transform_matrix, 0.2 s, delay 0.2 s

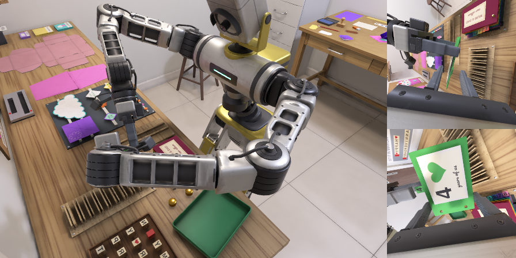R 431 -22 166, 25 60 -76, -31 -69 -65, 99. L 497 10 205, -31 -70 -65, 25 59 -76, 40. Base. Camera 625 476 697, -47 -56 -68, -77 64 0
right matrix: 0.915 -0.314 0.252 0.431 -0.403 -0.693 0.598 -0.022 -0.013 -0.649 -0.761 0.166; gripper: 0.099
left matrix: -0.916 0.254 -0.310 0.497 0.401 0.593 -0.699 0.010 0.006 -0.764 -0.645 0.205; gripper: 0.040
base: 0.000 0.000 0.000

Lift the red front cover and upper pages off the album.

right matrix: 0.915 -0.314 0.253 0.431 -0.403 -0.693 0.598 -0.022 -0.012 -0.649 -0.760 0.166; gripper: 0.080
left matrix: -0.861 0.382 -0.336 0.492 0.507 0.588 -0.630 0.057 -0.044 -0.713 -0.700 0.217
